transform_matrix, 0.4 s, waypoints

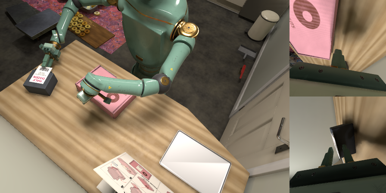R 622 -309 75, 85 48 -21, -19 -10 -98, 30. L 615 44 119, -2 -38 -92, 100 -3 -1, 0. Base. Camera 832 487 873, -45 -27 -85, -62 78 8
right matrix: 0.487 -0.186 0.853 0.622 -0.873 -0.096 0.478 -0.309 -0.007 -0.978 -0.210 0.075; gripper: 0.030
left matrix: 0.026 0.999 -0.020 0.615 0.923 -0.032 -0.384 0.044 -0.384 -0.009 -0.923 0.119; gripper: 0.000
base: 0.000 0.000 0.000

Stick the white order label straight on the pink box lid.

right matrix: 0.487 -0.187 0.853 0.621 -0.874 -0.096 0.477 -0.309 -0.007 -0.978 -0.210 0.074; gripper: 0.005
